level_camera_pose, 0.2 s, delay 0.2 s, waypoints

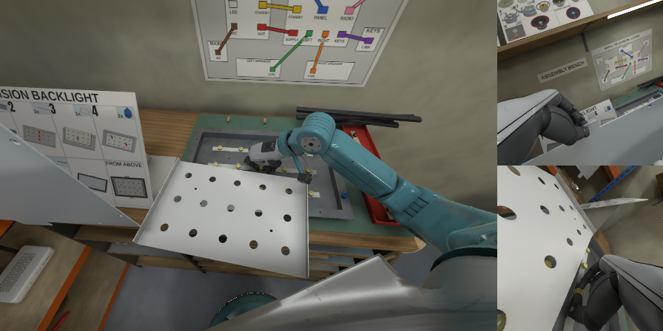R 37 457 349, 1 98 22, -97 -5 24, 4, tips 17 33 107, 18 58 108, 7 45 62. L -434 49 134, 40 91 13, 0 15 -99, 0, tips 14 -42 124, 20 -53 125, 4 -53 125. Base. Head -20 52. Camera 486, 0 79 62, 100 0 0
R509614337501598522403495524004t500500500i500500500m500500500 L391512284540591513500515401000t500500500i500500500m500500500 B500500500 E500500

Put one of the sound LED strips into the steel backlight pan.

R509616337501598521403496523000t499504497i501493496m500499501 Lt504474488i500521490m500508496 E501500
